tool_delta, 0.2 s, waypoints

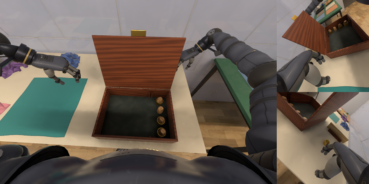R 288 465 488, -1 100 0, -99 -1 -14, 61, tips 15 9 125, 24 85 125, 7 85 125, -10 40 66, -22 39 60. L -319 352 288, 0 100 0, -95 0 -30, 49, tips 15 -14 125, 23 -79 125, 6 -78 125, -10 -40 66, -21 -39 60. Base. Head 0 57. Camera 554, 0 84 54, 100 0 0

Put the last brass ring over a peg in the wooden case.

R488535505501499495501t500501500i500500500m500499500r500500500l500500499 L501500500500500500499i500500500m500501500r500500500l500500500
